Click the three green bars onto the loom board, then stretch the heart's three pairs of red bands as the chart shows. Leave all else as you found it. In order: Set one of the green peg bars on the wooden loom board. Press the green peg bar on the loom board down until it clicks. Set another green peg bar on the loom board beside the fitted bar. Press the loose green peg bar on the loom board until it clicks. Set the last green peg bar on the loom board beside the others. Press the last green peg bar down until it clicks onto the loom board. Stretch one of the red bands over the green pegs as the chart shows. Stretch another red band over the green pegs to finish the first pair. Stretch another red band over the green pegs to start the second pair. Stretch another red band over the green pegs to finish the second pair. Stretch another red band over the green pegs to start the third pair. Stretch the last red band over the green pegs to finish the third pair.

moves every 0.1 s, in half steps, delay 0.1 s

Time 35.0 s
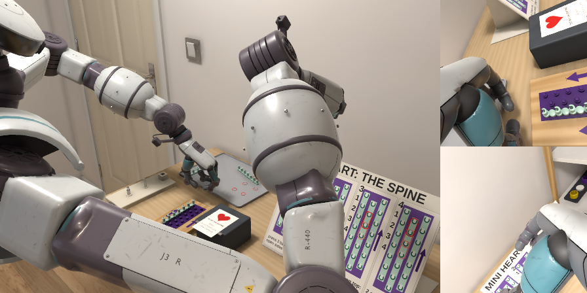C526 R547596491495562578593530481046t520513652i521603653m509554593e526615356 L477695574492600503405492530005t524460633i526423635m509446593e358586606

L556502559501464496500
L556502559501464496500e532504498
L556500559501466496500e537502498
L556500559501466496500e539508497
L554502559501464496500e539514497
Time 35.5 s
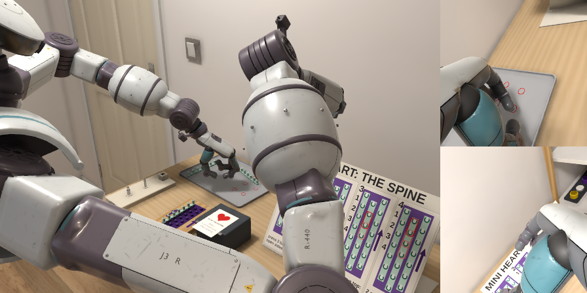C526 R546596491495562578593530481046t520513652i521603653m509554593e526614356 L492695590495600500400495498005t524460633i526423635m509446593e368588606

L556500559503464497500e542514495
L553504561503466499500e542516493
L556500559501466496500e549514492
L554502559501466496500
L544512549503470497500
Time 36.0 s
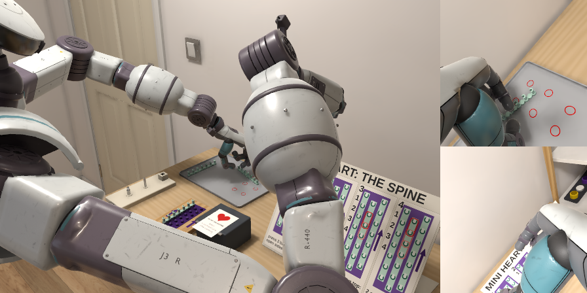C526 R547596491496562578593530481046t520513652i521603653m509554593e526614356 L508695606497600499406497466005t524460633i526423635m509446593e380591604

L531524532503480499500
L516526516503490499500
L504514508
hold
hold
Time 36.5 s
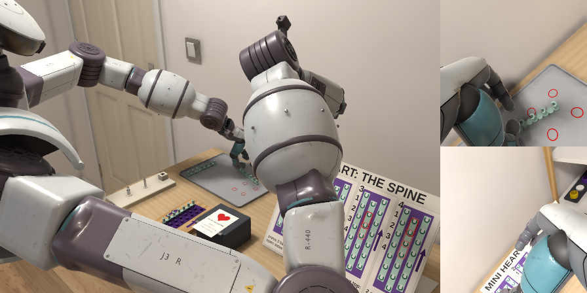C526 R547596491495563578593530481046t520513652i521603653m509554593e526614356 L515699614498600499413498451005t524460633i526423635m509446593e388595602

hold
hold
hold
L503500499
L503500499
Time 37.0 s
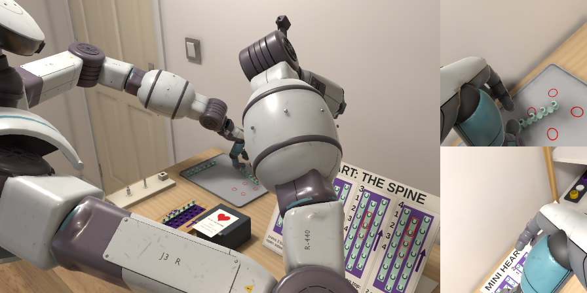C526 R547596491495562578593530481046t520513652i521603653m509554593e526614356 L515699614499600500413499451005t524460633i526423635m509446593e387596602

hold
hold
L500516500
L501530498501500498500
L501534498e505514498
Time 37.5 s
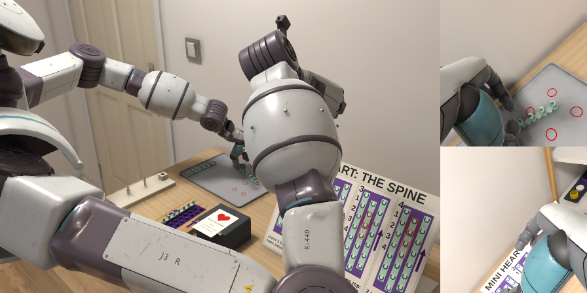C526 R546596491495562578593530481046t520513652i521603653m509554593e526614356 L515701613499600500413499451005t524460633i526423635m509446593e388596602

L500526500e505508498
L499512502
hold
hold
Lt500499500i501504500
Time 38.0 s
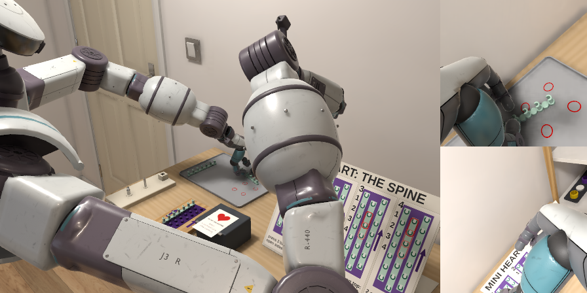C526 R546596491495562578593530481046t520513652i521603653m509554593e526614356 L515705614499600500413499451005t524460633i526423635m509446593e389599602

Lt500497500i501505500
Li501505500
Lt500496500i500505500
Lt500497500i500505500
Lt500497500i500505500
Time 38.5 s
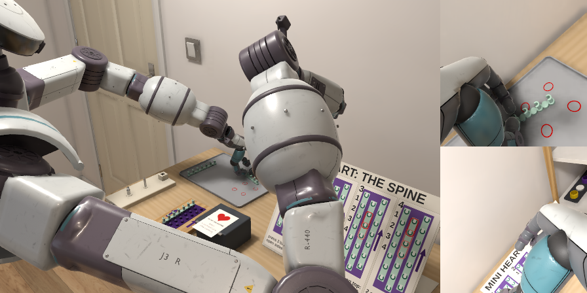C526 R547596491495562578593530481046t520513652i521603653m509554593e526614356 L515706614499600500413499451000t524457633i527429636m509446593e389599602

Lt500501500i500502500
Lt500499499i500501499m500500499
Lt500497498i500502498m500500497
Lm500501496
Lt500496499i500503499m500500496
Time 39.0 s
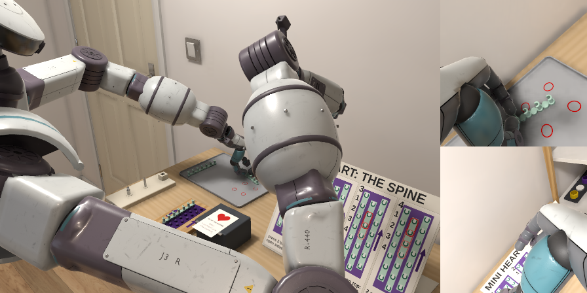C526 R547596491495562578593530481046t520513652i521603653m509554593e526614356 L515705614499600500413499451000t524456633i527432635m509446591e389599602

Lm500500496
Lm500500497
Lt501497499i501503499m500500497
hold
L499486497
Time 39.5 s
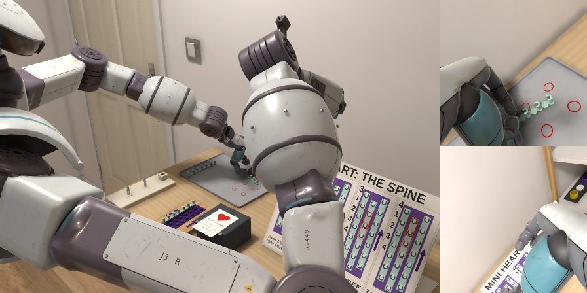C526 R546596491495562578593530481046t520513652i521603653m509554593e526614356 L515705614499600500413499451000t524455633i528432635m509446585e389599602

L498458495
L489446483501506498500t501496498i500504498m500499499
L471460461500520500500e461470510
L456480445500532500500t501495498i501505498m500499497e452474511
L453488435498536499500e454480510
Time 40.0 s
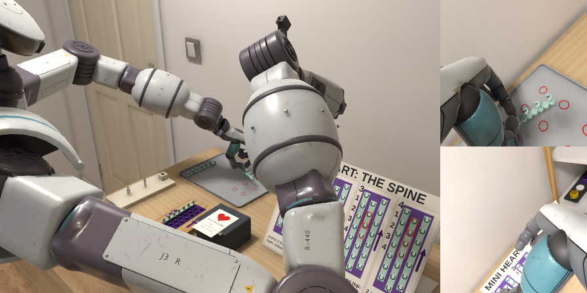C526 R547596491495562578593530481046t520513652i521603653m509554593e526614356 L511696608500600501408500460000t524455633i527433635m509445584e383594603

L449496434497534501500t501494497m500500496e451484508
L451494434497534501500e456484506
L449494434497536501500e458482505
L449496432498536499500e463482504
L449498432498534499500e467482503
